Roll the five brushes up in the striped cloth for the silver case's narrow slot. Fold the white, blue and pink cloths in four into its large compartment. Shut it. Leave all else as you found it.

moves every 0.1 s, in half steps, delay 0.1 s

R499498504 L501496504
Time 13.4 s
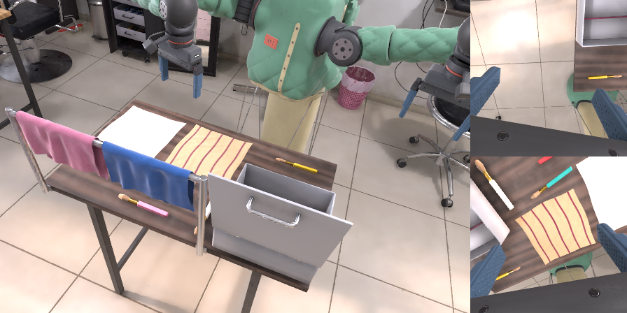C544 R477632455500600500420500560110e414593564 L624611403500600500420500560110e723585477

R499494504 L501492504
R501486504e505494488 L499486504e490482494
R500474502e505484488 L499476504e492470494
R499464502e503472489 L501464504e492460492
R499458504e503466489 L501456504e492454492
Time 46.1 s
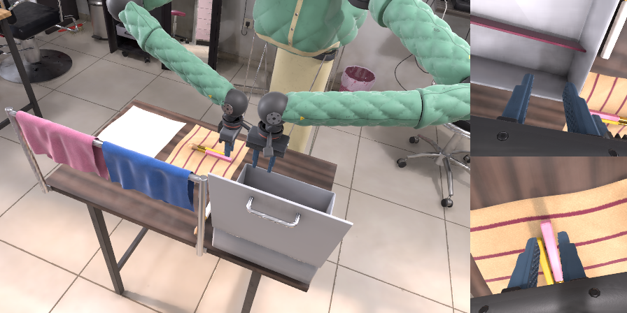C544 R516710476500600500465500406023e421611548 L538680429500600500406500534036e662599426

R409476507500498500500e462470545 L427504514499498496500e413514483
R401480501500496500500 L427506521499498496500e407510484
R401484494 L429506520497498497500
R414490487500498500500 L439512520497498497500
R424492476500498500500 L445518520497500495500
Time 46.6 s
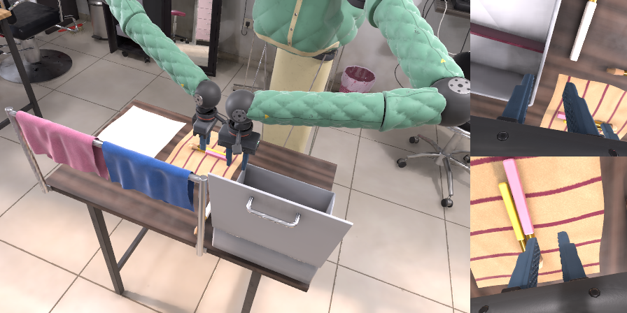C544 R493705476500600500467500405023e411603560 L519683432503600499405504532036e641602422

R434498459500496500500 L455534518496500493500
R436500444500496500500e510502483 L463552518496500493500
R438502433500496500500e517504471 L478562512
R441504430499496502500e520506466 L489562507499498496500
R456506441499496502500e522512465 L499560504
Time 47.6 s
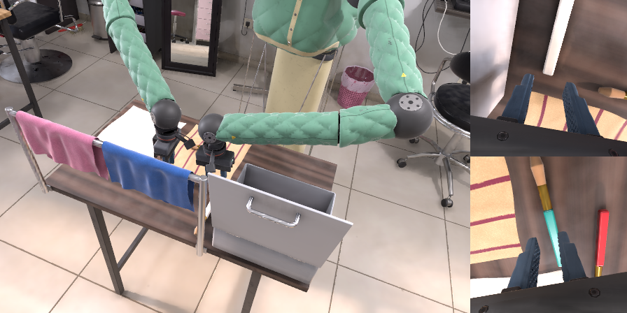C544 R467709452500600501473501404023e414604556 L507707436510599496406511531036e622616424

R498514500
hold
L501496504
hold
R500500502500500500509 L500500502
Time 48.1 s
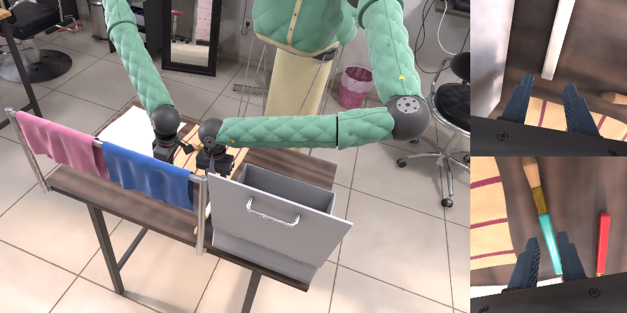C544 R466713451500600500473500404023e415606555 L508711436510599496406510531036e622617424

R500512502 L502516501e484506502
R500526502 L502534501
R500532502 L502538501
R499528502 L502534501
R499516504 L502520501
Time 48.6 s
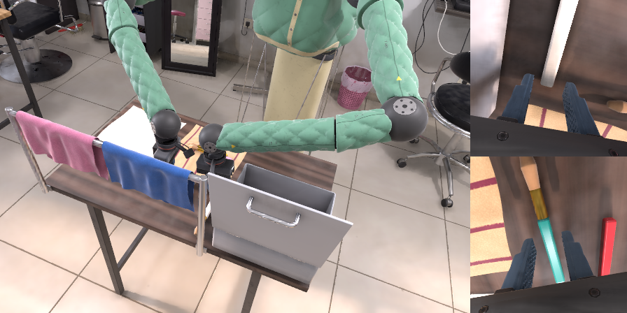C544 R466718451500600500473500404032e416609555 L508718436510599496406511531036e621619425

hold
hold
hold
R500498502500500500495 L499498502500500500495
hold
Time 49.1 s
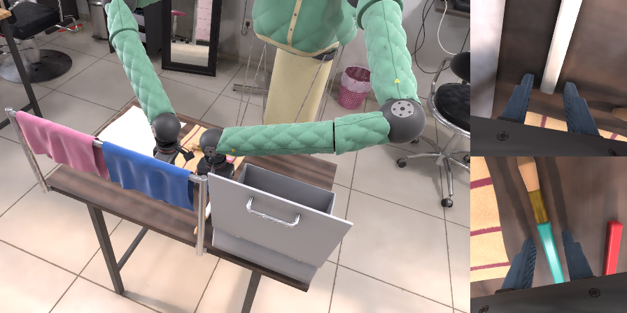C544 R466721451500600500473500404032e416611555 L509720436510599496406510531036e621621425

hold
R499496502500500500495 L500496502500500500495
hold
R500496502498500500495 L501496504500500500495
Re508504490
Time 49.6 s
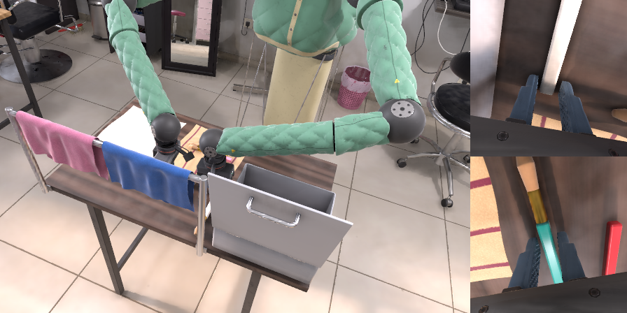C544 R466721451500600500473500404022e416611554 L508721435510599496406510531026e621621425

R501498504500500500495 L500496502500500500495
hold
R499498502500500500496 L499498502500500500495
hold
R500496502500500500496 L501498504500500500495
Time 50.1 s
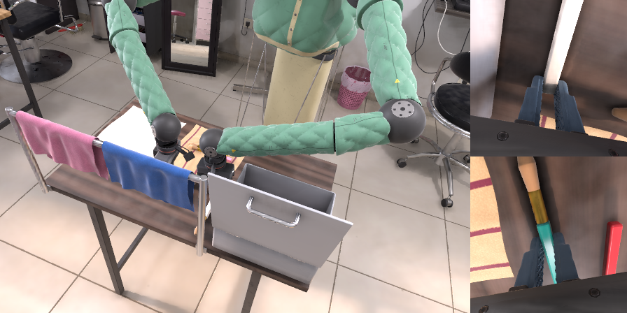C544 R466721451500600500473500404013e416610554 L508720435510599497406510531015e621621425

hold
L500498502
hold
R499498504
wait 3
R500494502 L499478502
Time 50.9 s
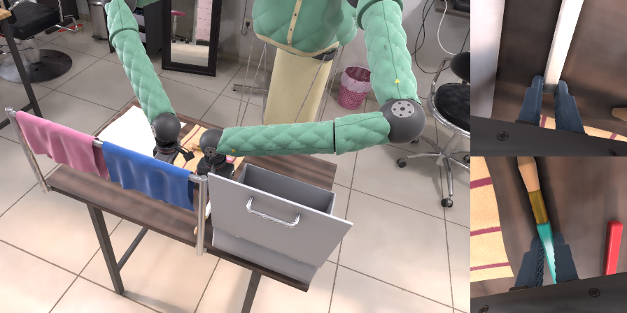C544 R466721451500600500473500404013e416610554 L508720436510599497405510531015e621621425

R500492502 L497458505
R500490502 L493444506500502500500
R500488502 L494438510500504500500e490478494
R499486502 L503432534500508502500e500470492
R499486502 L514432564503514505500
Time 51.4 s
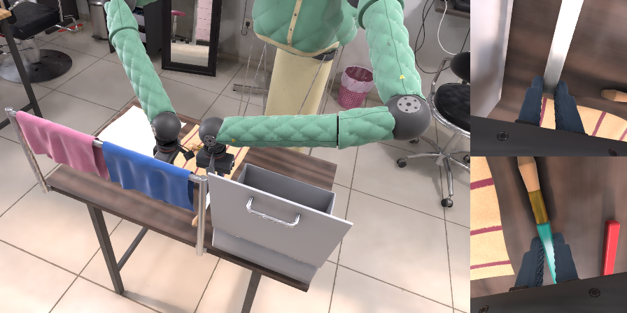C544 R466719451500600500473500404013e416609554 L507709437509600497406510533015e622617424

R499486504 L521446583503522505500
R500482502 L524466585503526505500
R499482502 L523484575503532503500
R499484502 L520494563502536501500e498502500
R499486502 L516498556502538501500e494498500
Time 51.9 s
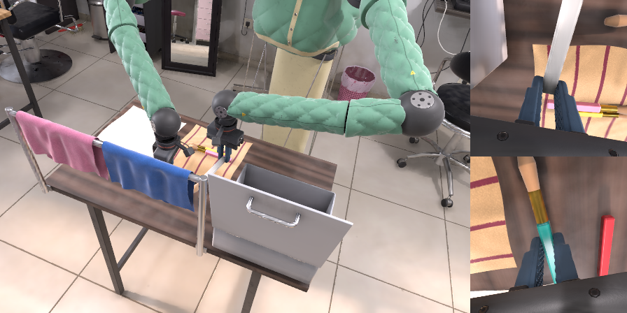C544 R466716451500600500473500404013e415608555 L513699456504600498416504554015e628613423

R500484502 L513498552502540501500e494500500
R500484502 L514498548502540501500e496500499
R499484502 L513496544502538501500e496500499
R499486504 L512496540503538503500e496496499
R499486504 L511496536502538501500e494498500
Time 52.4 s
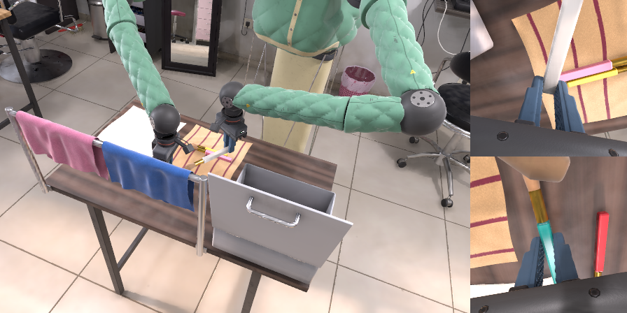C544 R466712451500600500473500404013e414606555 L517699469501600499440502580015e628612423

R499486504500502500500 L511498534502540501500e494500500
R497486505 L510498531502538501500e492500500
R495486505500502500500 L509500529500538500500e489498499
R493486506 L509502527500538500500e487498499
R494486508500502500500 L508506525500540500500e487498499
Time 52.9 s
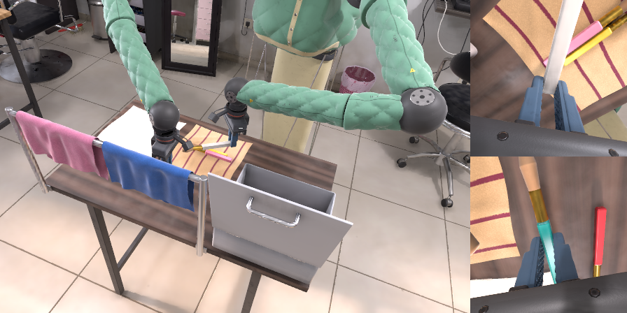C544 R465709452500600500471500404013e414604556 L519700476500600500473500596015e628610422

R494486508 L508508523500538500500
R494484508500502500500 L507510521500536500500
R494486508 L507512519500536500500
R494488508500502500500 L507514519500534500500
R496490507 L504514517498530500500
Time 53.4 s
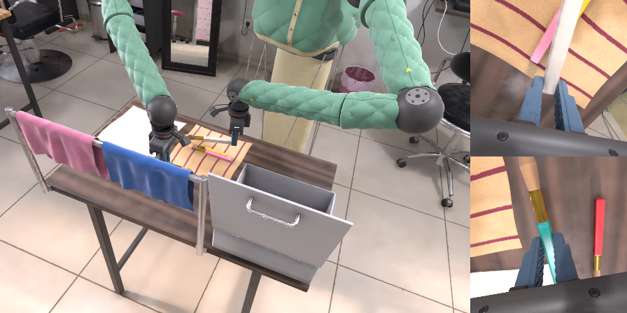C544 R463706453500600500470500405013e412602558 L521703481500600501507499600015e626610422

R496490507500502500500 L504514516498528500500
R496492507 L505516513500524500500e485498500
R495492505 L505520511500520500500e486504502
R495492505498502500500 L502526510500516500500e486512503
R497494505 L502528510500514500500
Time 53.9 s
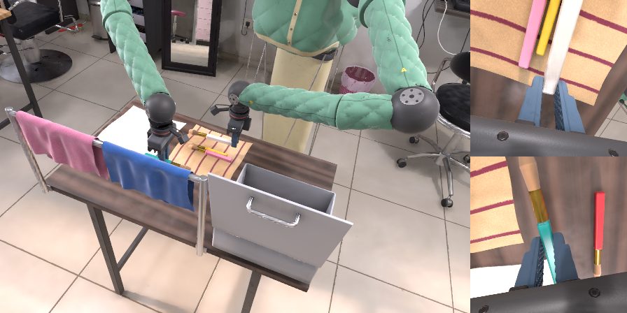C544 R462705454500600500469500405013e411601559 L522709485500600500529500596015e623610422

R499496504 L502524508500510500500
R499496504 L501514506
hold
hold
hold
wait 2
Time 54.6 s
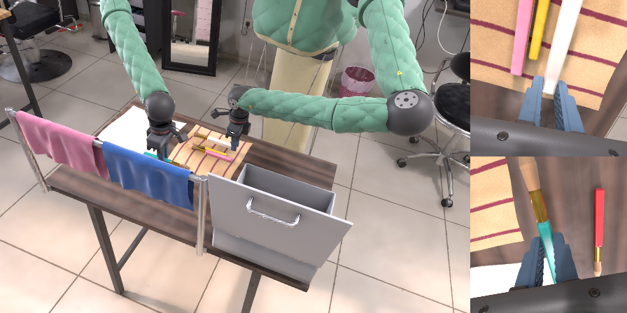C544 R462704455500600500468500405013e410601560 L523713485500600500535500594015e622613423

L500498500
hold
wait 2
L500506502
L502516501
L502524500
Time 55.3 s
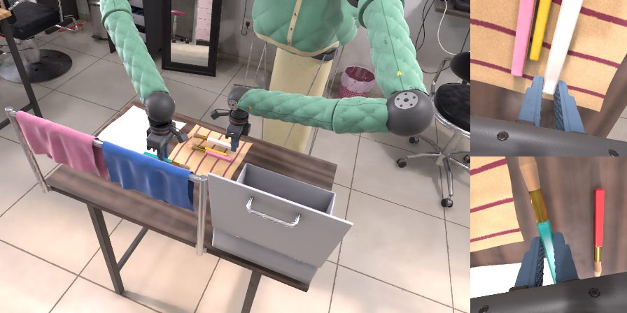C544 R462704455500600500468500405013e410601560 L523714485500600500535500594015e622613423

L500522498
L497518497
L497514495
hold
hold
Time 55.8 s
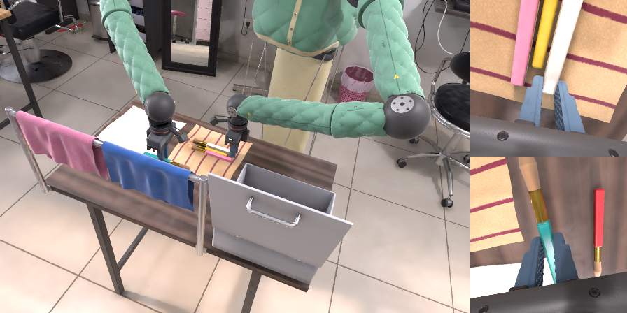C544 R462705455500600500468500405013e410601560 L522720484500600500535500594015e622616424

hold
hold
L500498502500502500510
L500498502500502500508
hold
hold
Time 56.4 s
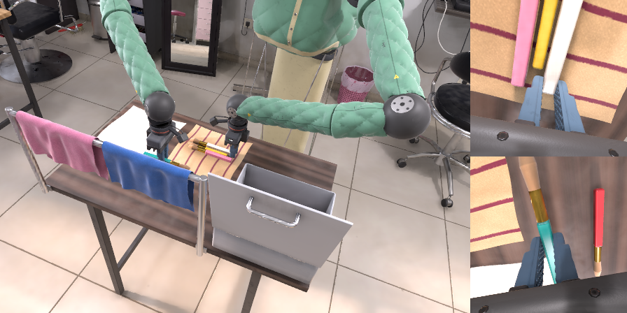C544 R462705455500600500468500405013e410601560 L522720484500600500536500593023e622616424

hold
hold
R510496524 L500470502
R521496550e492502517 L506444500500498500500e506472492
R537496573500504498500e486500526 L530428496498488500500e534460489
R552496584e487504528 L558428491498480500500e566462491
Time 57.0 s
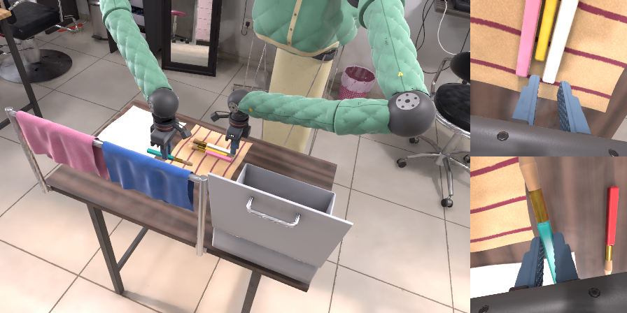C544 R464704459499600500468500405013e409600563 L523715483500600500535500594023e623613423

R564498583502504500500e491510521 L579438488500474500500e590468498
R571498575e497514511 L587452486502470500500e600474503
R583502566502502500500e505518497 L579466486502466500500e591480508
R593506559e511520485 L563472490500464500500
R589510548 L548478494500464498500
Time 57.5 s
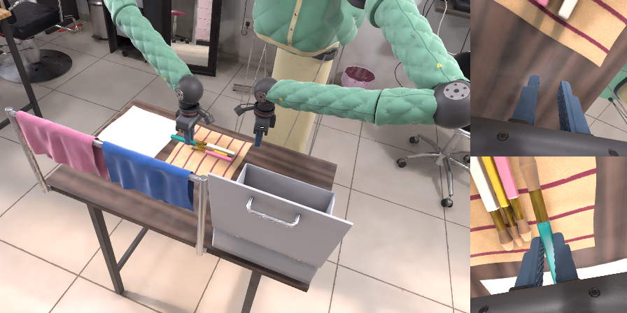C544 R483705481500600500465500406013e406601569 L543700480499600500508500600023e647605423

R574514539500500500500 L538484496500466498500
R548520527 L524490498500474498500
R527526516 L513494501500484500500
R510518508 L505496503500492500500
hold
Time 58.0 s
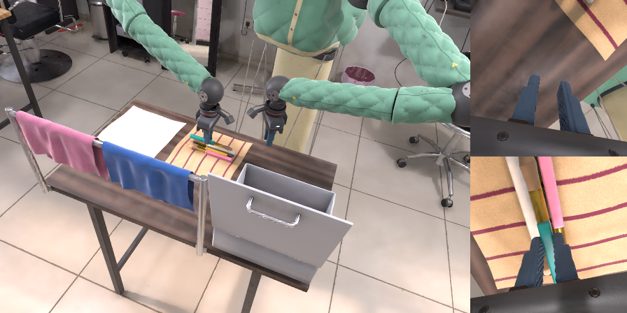C544 R498710488500600500465500406013e409607565 L551697479500600500484500599023e658604426

hold
R499498504
hold
hold
R495508505
R489520507
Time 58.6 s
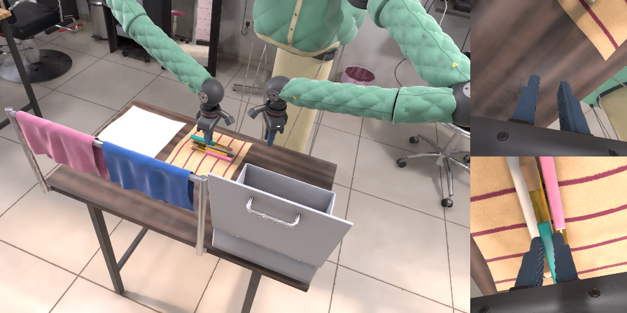C544 R498711488500600500465500406013e409608565 L551697479500600500484500599023e659604426

R489526507
R493524506
R499514504
hold
hold
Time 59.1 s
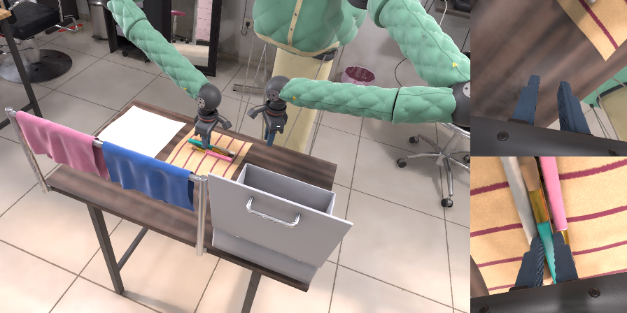C544 R496717489500600500465500406013e410611566 L551697479500600500484500599023e659604426

hold
R499498502500500500510
R499498502500500500509
hold
hold
hold
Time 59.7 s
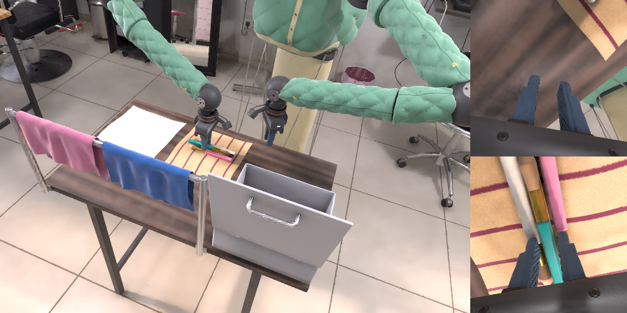C544 R496717489500600500465500406022e410611566 L551697479500600500484500599023e658604426

hold
hold
hold
hold
R500494502
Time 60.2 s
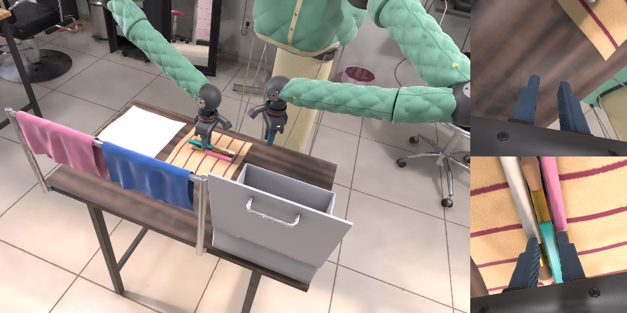C544 R496717489500600500465500406022e410611566 L551697479500600500484500599023e659604426

R500480502e499490496
R499462502e497480497
R496452501e494474500
R493454498e496478499
R482462480e498476492
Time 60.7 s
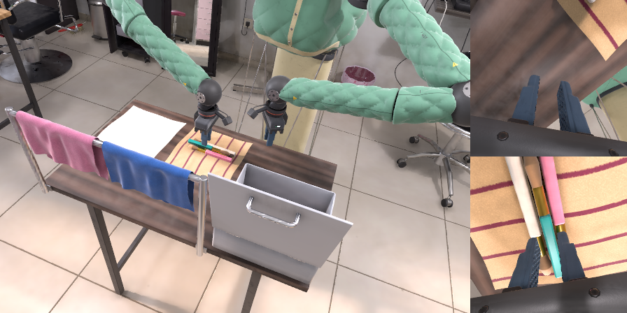C544 R496710489500600500465500406022e408607566 L551697479500600500484500599023e658604426

R471470460500502500500
R458476441
R446478425
R441484416
R443488415500502500500e518498466
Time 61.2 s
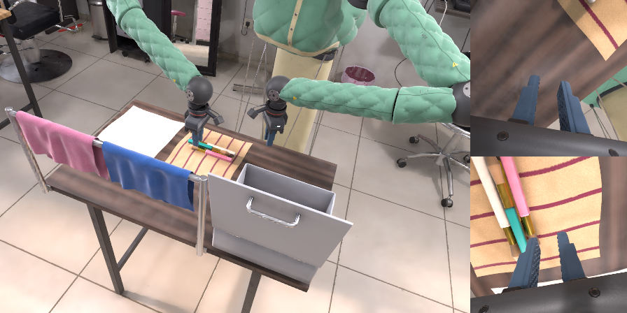C544 R487703476500600500464500407022e409602564 L551697479500600500484500599023e659604426

R446492417e521496462
R451498422498502500500e523502461
R449504422
R451504420
R454508423498502500500
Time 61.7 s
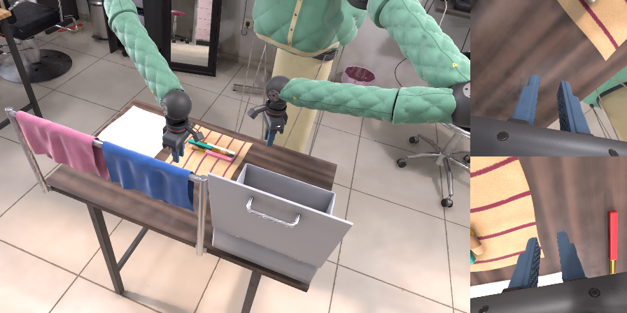C544 R473703454500600501463501407022e413601556 L551697479500600500484500599023e659604426

R457512428e538524453
R465516443e536520456
R477516458
R485526475
R490534486
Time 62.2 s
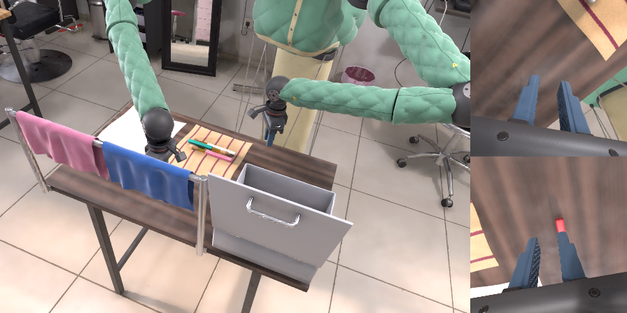C544 R463707436500600500462501408022e420605547 L551697478500600500484500599023e658604426

R494534493
R497526497
hold
R500502502
hold
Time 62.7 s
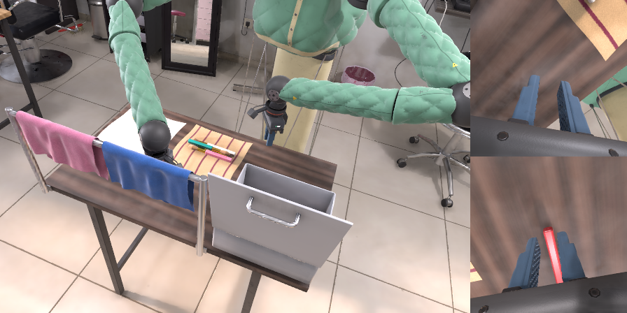C544 R461714433500600500462500408022e423610545 L551697479500600500484500599023e658604426

hold
R499512504
R499524502
R500530502e522524482
R500524500
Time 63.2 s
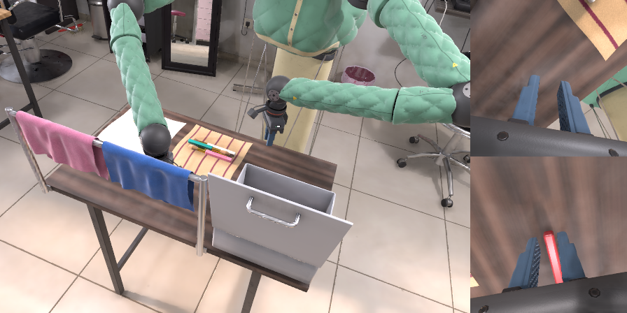C544 R462718433500600500462500408022e424612544 L551697479500600500484500599023e658604426

R499512502
hold
hold
hold
R500498502500500500495
hold
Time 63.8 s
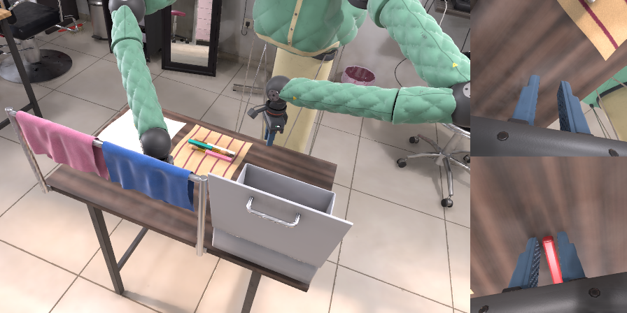C544 R462721433500600500462500408022e425613544 L551697479500600500484500599023e658604426

R500498502500500500495
hold
R501496504500500500496
hold
hold
